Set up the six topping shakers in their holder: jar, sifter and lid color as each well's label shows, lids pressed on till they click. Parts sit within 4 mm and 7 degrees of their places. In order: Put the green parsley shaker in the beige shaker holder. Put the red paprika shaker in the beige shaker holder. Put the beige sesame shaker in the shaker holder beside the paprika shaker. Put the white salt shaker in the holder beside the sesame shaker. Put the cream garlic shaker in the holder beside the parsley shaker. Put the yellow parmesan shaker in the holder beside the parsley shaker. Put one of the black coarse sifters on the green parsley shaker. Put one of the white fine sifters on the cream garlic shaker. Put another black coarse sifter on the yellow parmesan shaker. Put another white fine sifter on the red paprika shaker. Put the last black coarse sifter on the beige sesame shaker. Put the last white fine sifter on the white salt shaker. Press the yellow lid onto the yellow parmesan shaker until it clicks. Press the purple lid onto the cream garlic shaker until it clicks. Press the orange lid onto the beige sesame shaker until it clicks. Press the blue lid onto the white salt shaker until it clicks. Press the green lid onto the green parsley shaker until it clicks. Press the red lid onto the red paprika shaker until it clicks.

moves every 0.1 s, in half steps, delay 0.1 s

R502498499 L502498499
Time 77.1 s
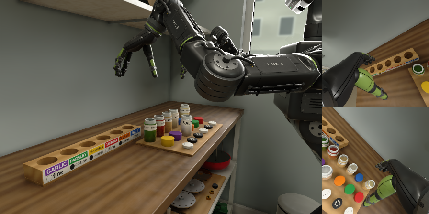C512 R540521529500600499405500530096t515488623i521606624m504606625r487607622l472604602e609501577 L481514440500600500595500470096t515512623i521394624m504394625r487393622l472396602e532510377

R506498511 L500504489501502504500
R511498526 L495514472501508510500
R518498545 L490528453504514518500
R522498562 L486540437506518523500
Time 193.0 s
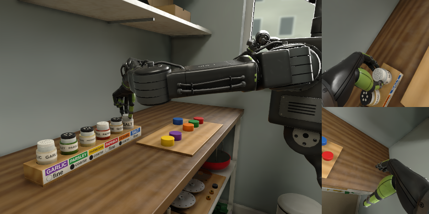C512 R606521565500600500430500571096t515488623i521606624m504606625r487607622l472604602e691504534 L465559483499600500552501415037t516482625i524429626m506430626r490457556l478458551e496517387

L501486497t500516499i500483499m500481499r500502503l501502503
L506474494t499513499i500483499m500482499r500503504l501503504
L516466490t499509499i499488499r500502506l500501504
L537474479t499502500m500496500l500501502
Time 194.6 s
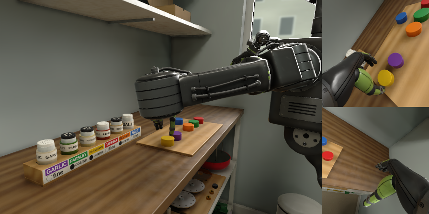C512 R606521565500600500430500571096t515488623i521606624m504606625r487607622l472604602e691504534 L507569461499600500553500415071t515496624i523410625m506410626r490460566l478460559e500520365

hold
L501498497
hold
L501500497t500494501i500506501m500505500
L499510498499502498500
L499524498t500495500i500506500m500505500
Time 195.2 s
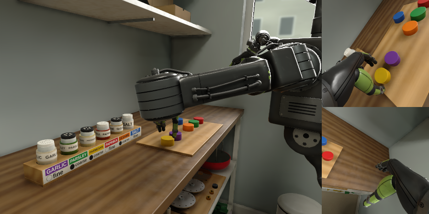C512 R606521565500600500430500571096t515488623i521606624m504606625r487607622l472604602e691504534 L508570460500600500553500415068t515495624i523412625m506411626r490460566l478460559e500520365

L501528497t500497500i500504500m500505500
L501526497i500504500m500505500
L501520497t500497500i500505500m500505500
L502514499t500497500i500505500m500505500
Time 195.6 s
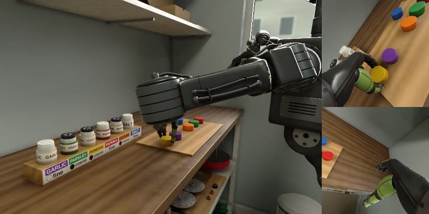C512 R606521565500600500430500571096t515488623i521606624m504606625r487607622l472604602e691504534 L508576460501600499552499415055t515489625i523419626m506419626r490460566l478460559e500523364

L502506499t500496500i500505500m500506500
Lt500496500i500505500m500506500
Lt500501500i501500500m500506500
L499496498t501493499i500504499m500503499
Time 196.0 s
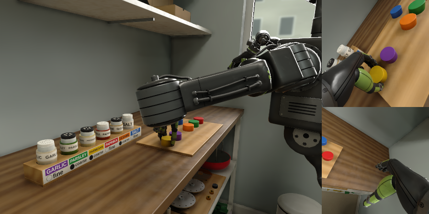C512 R606521565500600500430500571096t515488623i521606624m504606625r487607622l472604602e691504534 L508578460501600500552499414048t515487625i523424626m506424626r490460566l478460559e500523365

L496480495t502475495i499511497m500510496r500500497l501500498
L487460494t503460489i498519496m499516494
L466450487499502498500t503458486i498521495m499519493r500500497l501500497e499466479
L441448476497500497500t504458486i498523495m499521493r500500497
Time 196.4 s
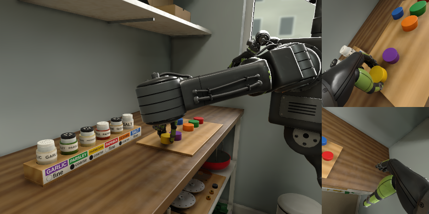C512 R606521565500600500430500571096t515488623i521606624m504606625r487607622l472604602e691504534 L506572460501600499551499414043t515484624i524425625m506426625r490460564l479460557e500519362

L424450470495500498500i498524494m500522492r500500497l500500498
L414458467494500496500r500500497l500500498
L409464464494500496500t504459486r500500497l500500498
L410466466495500498500
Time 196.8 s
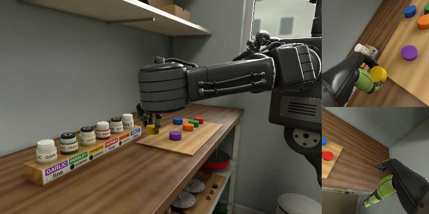C512 R606521564500600500430500571096t515488623i521606624m504606625r487607622l472604602e691504534 L488563453504600495551494414041t515483624i525427625m506428625r490460560l479460555e502513357

L410466466493500498500t504458485i496521493r500499497l500499498
L409468464493498498500
L409468464494498496500
L412468465494500496500i498522494m499520493r499499499l500499499
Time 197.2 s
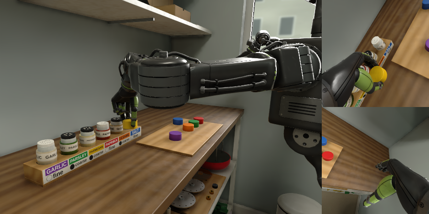C512 R606521565500600500430500571096t515488623i521606624m504606625r487607622l472604602e691504534 L468556445506599491552489415041t515483624i523427625m506428625r490459557l479459552e501511357

L412470467493500498500e488486527
L414472467493500498500
L421478468496500499500r500499499l500499499
L431488471496500499500
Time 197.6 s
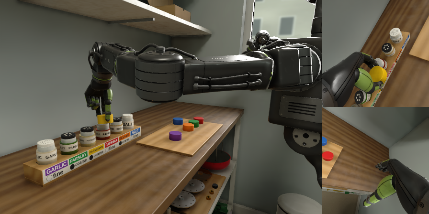C512 R606521564500600500430500571096t515488623i521606624m504606625r487607622l472604602e691504534 L448550438509599486551483416041t515483624i524427625m506427625r490458557l478458552e499509364

L450502479496500499500
L471512489
L489510493498500501500
L499502496
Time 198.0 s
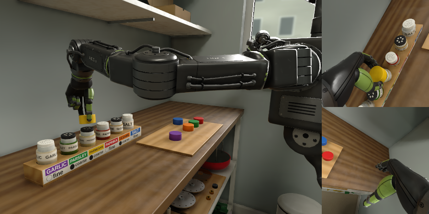C512 R606521564500600500430500571096t515488623i521606624m504606625r487607622l472604602e691504534 L438551434510598484551481416041t515483624i524427625m506427625r490458556l478458551e497510368

hold
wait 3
L502498499
L503498501
hold
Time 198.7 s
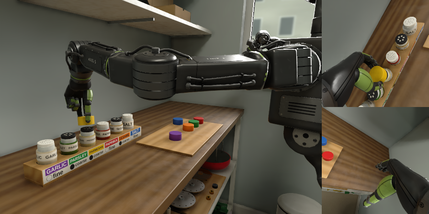C512 R606521564500600500430500571096t515488623i521606624m504606625r487607622l472604602e691504534 L438551434510598483551481416041t515483624i524427625m506427625r490458556l478458551e497510368

hold
hold
L501506502
L501514504
L501520504
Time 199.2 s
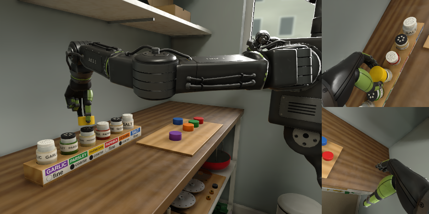C512 R606521564500600500430500571096t515488623i521606624m504606625r487607622l472604602e691504534 L438552435510598483551481416041t515483624i524427625m506427625r490458556l478458551e497510369

L500518500
L502512495
L506506494
L506506494506500504500
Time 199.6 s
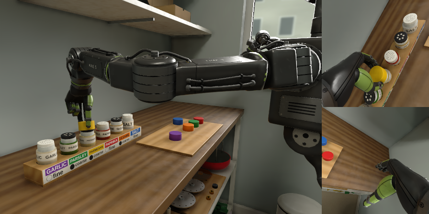C512 R606521564500600500430500571096t515488623i521606624m504606625r487607622l472604602e691504534 L438556435510598483551481416042t515484624i525426625m505427626r490458556l478458551e497511369

L504506494513500508500
L504504492521500512500
L504502492524500515500
L504498494517500511500
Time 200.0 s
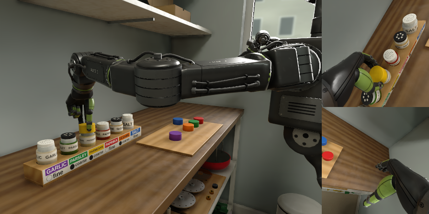C512 R606521564500600500430500571096t515488623i521606624m504606625r487607622l472604602e691504534 L439558434503600495552494415043t515484624i525426626m505427626r490458556l478458551e501513359

hold
hold
hold
hold
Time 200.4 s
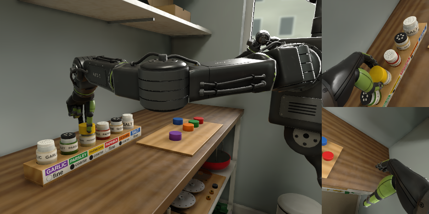C512 R606521564500600500430500571096t515488623i521606624m504606625r487607622l472604602e691504534 L439558434500600500552500415043t515485624i525426626m505427626r490458556l478458551e501513357

L502510499
L501522497
L501526497
L501532497
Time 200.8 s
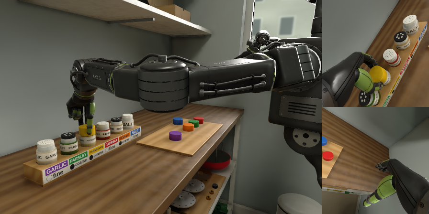C512 R606521564500600500430500571096t515488623i521606624m504606625r487607622l472604602e691504534 L439560434499600501552501415043t515485624i525426626m505427626r490458556l478458551e502514357

L501534497
L501530497
L499516498
L501502497
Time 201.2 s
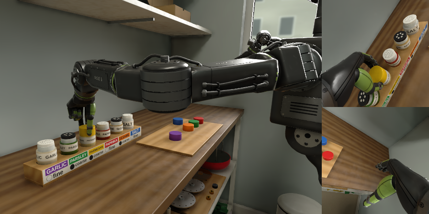C512 R607521564500600500430500571096t515488623i521606624m504606625r487607622l472604602e691504534 L439560434499600501552502415043t514485624i525427625m505427625r490458556l478458551e502514357

L501490497
L501480497
L502478499
L504486499
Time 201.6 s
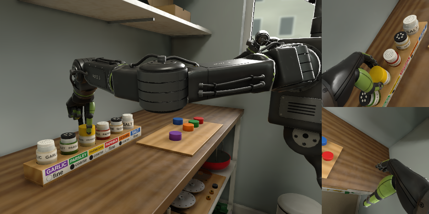C512 R606521565500600500430500571096t515488623i521606624m504606625r487607622l472604602e691504534 L439558434500600500552500415043t514485624i525426625m505427626r490458556l478458551e501513357

hold
hold
hold
hold
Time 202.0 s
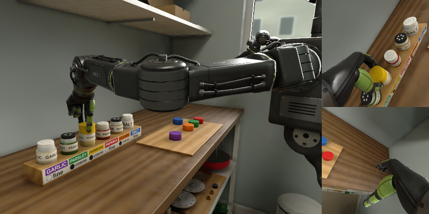C512 R606521564500600500430500571096t515488623i521606624m504606625r487607622l472604602e691504534 L439557434500600500552500415043t514485624i525426625m505427626r490458556l478458551e501513357

hold
L502506499t504460488i497520495m500519493r500499500
L502514499t501481497i499509498m500509497
L502510499t500501500i500499500m500499500r500501500
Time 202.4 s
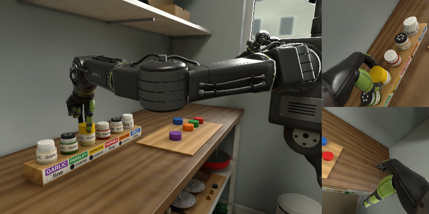C512 R606521564500600500430500571096t515488623i521606624m504606625r487607622l472604602e691504534 L439559434500600500552500415043t514485624i525426626m505427626r490457556l478458551e501514357

Lt500502500i500497500m500498500r500501500
Lt500504500i500496500m500496500
L504496499t501510500i500488500m500488500r500501502l500501501
L504492499t501512500i499486500m501484500r500501506l501502505
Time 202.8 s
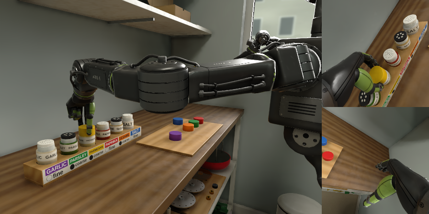C512 R606521564500600500430500571096t515488623i521606624m504606625r487607622l472604602e691504534 L439560434500600500552500415051t514489624i525422626m505423626r490458556l478458551e501514357

L502484499t501507500i499490500m501489500r500501506l501503505
L507470502t500501500l500501504
L518462509500498500500t500498500m500500499r500500502l500500503e501484496
L543464521r500500502
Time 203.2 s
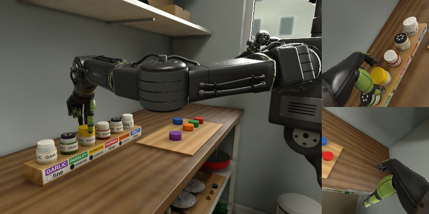C512 R606521564500600500430500571096t515488623i521606624m504606625r487607622l472604602e691504534 L440555434500600500552500415072t515498624i524410626m506410626r490459562l478460556e501512357

L567476534500496500500r500500502
L580494542500496500500r500500502l500500501
L585510544500496500500r500500502
L588520545500496500500
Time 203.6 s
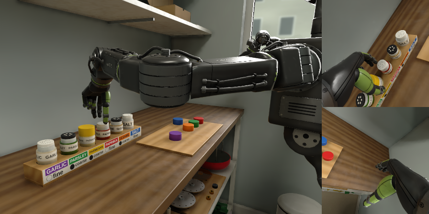C512 R606521564500600500430500571096t515488623i521606624m504606625r487607622l472604602e691504534 L452552441499600500554500416071t515496624i524410626m506410625r490459564l478460558e502511355

L588522545499496498500l501501501
L588522545501496497500
L588522545502496499500
L586524546500496500500e488510534
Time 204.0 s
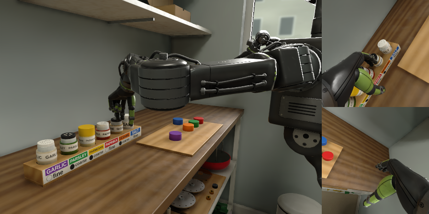C512 R606521564500600500430500571096t515488623i521606624m504606625r487607622l472604602e691504534 L471557452500600500557500418071t515496624i524410626m506410625r490459566l479461559e502513357

L586524546499496498500e487510541
L586522546500496500500
L585524544500496500500
L587522544500496500500
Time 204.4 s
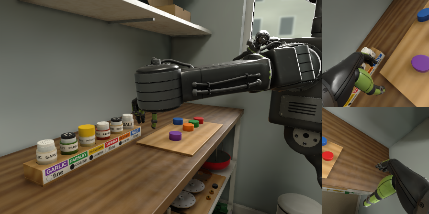C512 R606521565500600500430500571096t515488623i521606624m504606625r487607622l472604602e691504534 L493563463499600500560500420071t515496624i524410626m506410625r490460566l479461559e498518368

L585522542500496500500
L578520541501496497500
L565516534
L551514525500498500500e501514551
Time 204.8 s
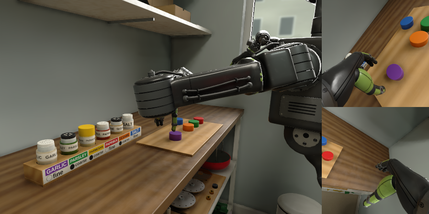C512 R606521565500600500430500571096t515488623i521606624m504606625r487607622l472604602e691504534 L510568473500600500562500422071t515496624i524410626m506410625r490460566l479461559e497524383

L535510515
L517502507
hold
hold
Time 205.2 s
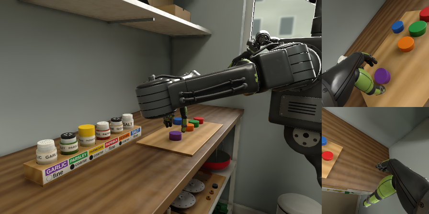C512 R606521565500600500430500571096t515488623i521606624m504606625r487607622l472604602e691504534 L517570477500600500563500422071t515496624i524410626m506410625r490460566l479461559e498525387

hold
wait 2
L497498497
hold
hold
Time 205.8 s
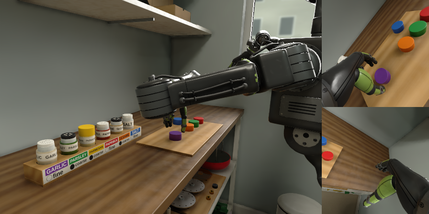C512 R606521565500600500430500571096t515488623i521606624m504606625r487607622l472604602e691504534 L516570476500600500563500422071t515496624i524410626m506410625r490460566l479461559e498525387

hold
L501512497t500495500i500504500m500505501
L501526497
L501530497t500495500m500505500
L501526496t500495500i500504500m501505500
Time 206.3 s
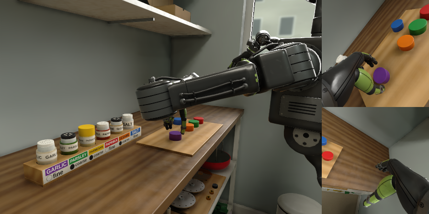C512 R606521565500600500430500571096t515488623i521606624m504606625r487607622l472604602e691504534 L516573476500600500563500422063t515492624i524414626m506415626r490460566l479461559e498527387

L501520496i500504500m501505500
L501512497t500496500i500504500m500505500
L501506497t500496500i500505500m500505500
Lt500496500i500505500m500506500
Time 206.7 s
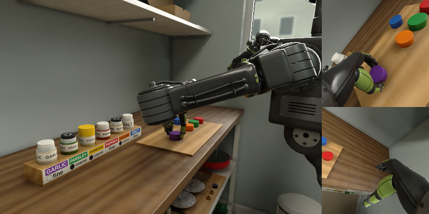C512 R606521565500600500430500571096t515488623i521606624m504606625r487607622l472604602e691504534 L517578476500600500563500422053t515488624i524418626m506420626r490460566l479461559e499529386

Lt500496500i500505500m500505500
L499494496t500501500i500505500m500500499
L496478495i500506500
L488460489t500493499i500504499m500504499
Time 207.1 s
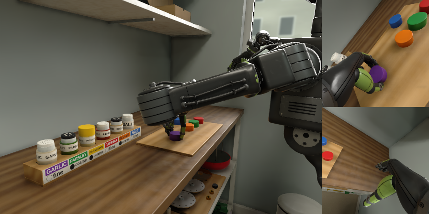C512 R606521565500600500430500571096t515488623i521606624m504606625r487607622l472604602e691504534 L516577476500600500563500422049t515487625i524424626m506423625r490460566l479461559e498528386

L467452471497498499500t502475496i499510498m499512498r500500498l500500498
L446452455t503460489i498517496m499519495r500500497
L430458444497498497500t504457486i498520495m499520493l501500497e498460427
L421466437497496497500t504458485i497523494m500522492r500500497e503456425
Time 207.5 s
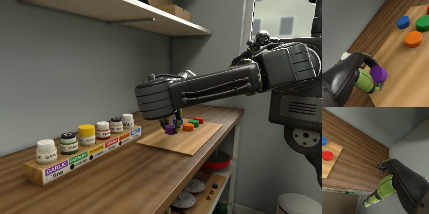C512 R606521565500600500430500571096t515488623i521606624m504606625r487607622l472604602e691504534 L508567469501600499563498423043t515483624i524425625m506426625r490460564l479461557e498521375

L418472435497496497500r500500497l501499498
L421476437497498497500t503460486m500523492l500500498
L419476437497498497500i498523494m499522492r500500497l500500498
L418476435497496497500
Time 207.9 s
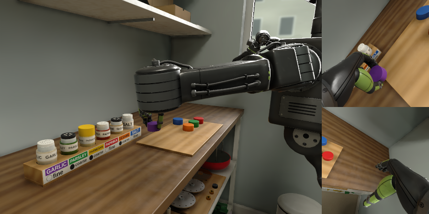C512 R606521564500600500430500571096t515488623i521606624m504606625r487607622l472604602e691504534 L490562455504600496565495424041t516482624i523426625m507426625r490460561l479461555e501514360

L420476435497496497500t503459485i498522494r500499497l500499498
L421474437497496497500
L421474439497496497500
L419476437497496497500r499499498l500499499
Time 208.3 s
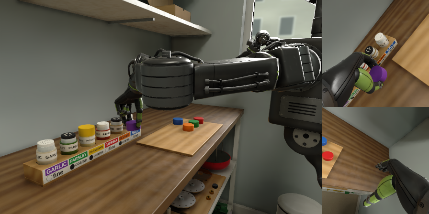C512 R606521564500600500430500571096t515488623i521606624m504606625r487607622l472604602e691504534 L474557443506600494567491426041t515482624i524426625m506427625r490459558l479460553e503511353

L421476437496498499500
L421476437496498499500
L421476437497496497500
L421474437497496497500r500499499l500499499
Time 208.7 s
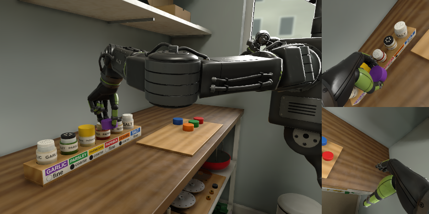C512 R606521564500600500430500571096t515488623i521606624m504606625r487607622l472604602e691504534 L454552427509599491569487428041t515482624i524426625m506427625r490458556l478459552e505509349

L421476437495496498500e492490513
L421476439
L424478440497498499500
L426486439495496498500
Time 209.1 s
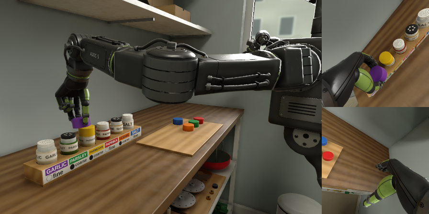C512 R606521564500600500430500571096t515488623i521606624m504606625r487607622l472604602e691504534 L438547415511599489570485430041t515482624i524426625m506427625r490457556l478458551e503508352

L430498444
L439512453497498499500
L462522469497498499500
L484526484
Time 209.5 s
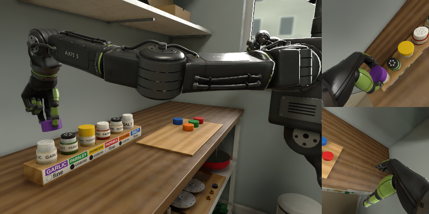C512 R606521564500600500430500571096t515488623i521606624m504606625r487607622l472604602e691504534 L422547403514598488571481432041t515482624i524426625m506427625r490457556l478458551e499508362

L497516492
hold
hold
hold
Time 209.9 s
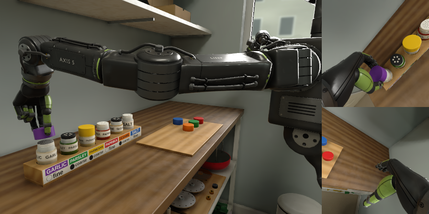C512 R606521564500600500430500571096t515488623i521606624m504606625r487607622l472604602e691504534 L420551401514598487571481432041t515482624i524426625m506427625r490457556l478458551e499508364

hold
hold
L503498501
L505496502
hold
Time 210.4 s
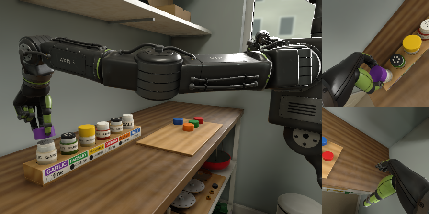C512 R606521564500600500430500571096t515488623i521606624m504606625r487607622l472604602e691504534 L420551402514598487571481432041t515482624i524426625m506427625r490457556l478458551e499509364

hold
hold
L501506497
L501516497
L502520499
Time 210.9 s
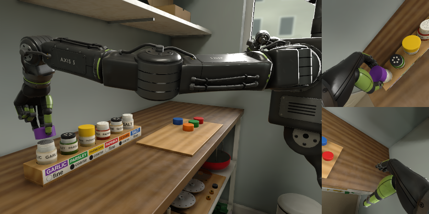C512 R606521564500600500430500571096t515488623i521606624m504606625r487607622l472604602e691504534 L420552401514598487571481432041t515482624i524426625m506427625r490457556l478458551e499509364

L502518499
L505512496
L508506493501500502500
L506506494504500505500
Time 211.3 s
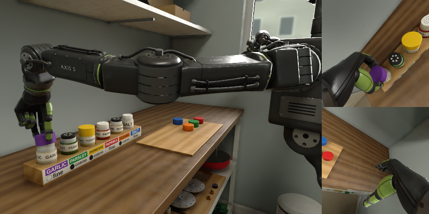C512 R606521564500600500430500571096t515488623i521606624m504606625r487607622l472604602e691504534 L420556401514598487571481432042t515483624i524426625m506426625r490457556l478458551e499510363

L507510495510500509500
L506508494516500516500
L506500494520500521500
L507496495514500514500
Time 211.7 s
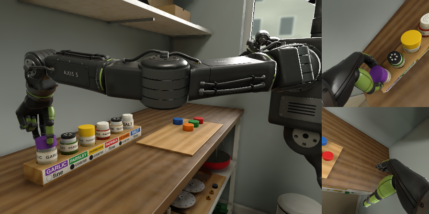C512 R606521564500600500430500571096t515488623i521606624m504606625r487607622l472604602e691504534 L421558400504600495572494431043t515484624i524426625m506426625r490457556l478458551e504512351

hold
hold
hold
hold
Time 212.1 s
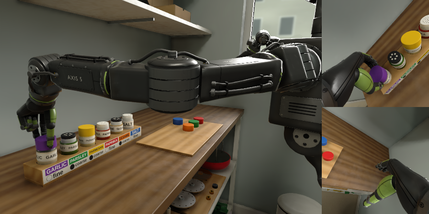C512 R606521564500600500430500571096t515488623i521606624m504606625r487607622l472604602e691504534 L421558400500600499572499431043t515485624i524426625m506426625r490457556l478458551e505512350

hold
L504508499
L502522499
L503528501
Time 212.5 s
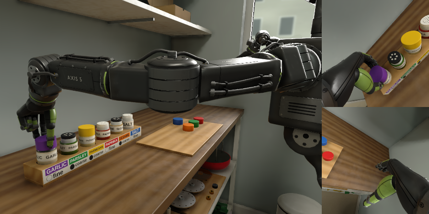C512 R606521564500600500430500571096t515488623i521606624m504606625r487607622l472604602e691504534 L421559400500600500573500431043t515485624i524426625m506426625r490457556l478458551e505512349

L504530499
L504532499
L503528497
L503516497
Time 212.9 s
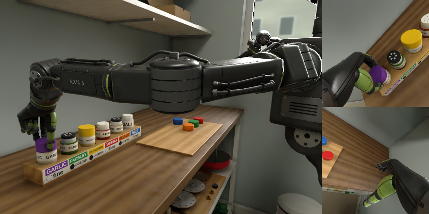C512 R607521565500600500430500571096t515488623i521606624m504606625r487607622l472604602e691504534 L421560401499600501573501432043t514485624i524426625m506426625r490457556l478458551e505513350

L504502499
L502490499
L503480497500500500500
L504478499
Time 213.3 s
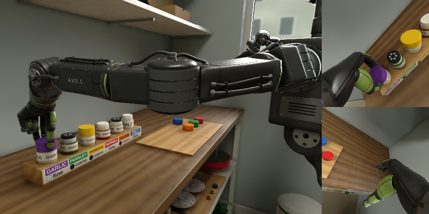C512 R606521564500600500430500571096t515488623i521606624m504606625r487607622l472604602e691504534 L421559401500600499573499431044t514485624i524426625m506426625r490457556l478458551e505512349

hold
hold
hold
L502506499t503466491i498517496m500517495
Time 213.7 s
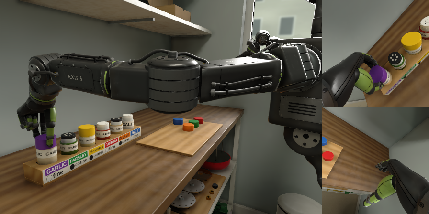C512 R606521564500600500430500571096t515488623i521606624m504606625r487607622l472604602e691504534 L421557400500600500573500431044t514485624i524426625m506426625r490457556l478458551e505512349

L504514499t501488499i499506499m500506499
L504510499t500501500i500499500m500499500
Lt500503500i500497500m500497500
Lt500504499i500495500m500495500
